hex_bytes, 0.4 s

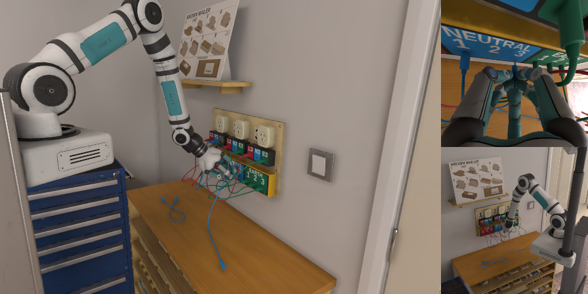R 42 398 1020, 70 71 11, -12 27 -96, 16, tips 0 -18 147, 18 -5 147, 7 6 144, 12 -17 93, -6 -4 143. Camera 593, 0 26 97, 100 -2 0

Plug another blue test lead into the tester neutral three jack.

82C7C483C800800800E8E800800800800800800800800800800800800800800800
